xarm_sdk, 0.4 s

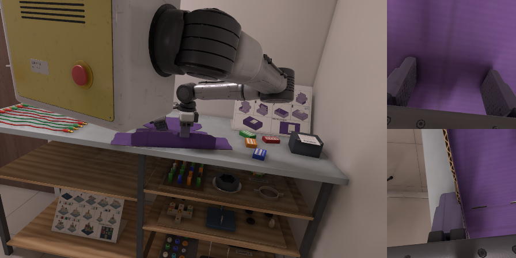R 420 -29 71, 0 0 -100, 86 51 0, 0. L 500 117 20, 17 -29 -94, -86 -51 0, 86. Base. Camera -369 -392 415, 87 36 -34, 41 -91 10
right.set_servo_cartesian([420.1, -29.2, 70.6, -179.9, 0.2, 120.4])
right.set_gripper_position(0)
left.set_servo_cartesian([499.9, 116.5, 20.2, -180.0, -19.4, -59.4])
left.set_gripper_position(777)
base.move(0.0, 0.0, 0.0)

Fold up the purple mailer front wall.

right.set_servo_cartesian([455.1, -9.1, 49.3, -180.2, 0.3, 120.1])
right.set_gripper_position(3)
left.set_servo_cartesian([497.2, 115.3, 10.5, -180.1, -19.6, -59.7])
left.set_gripper_position(778)
base.move(0.0, 0.1, 0.0)
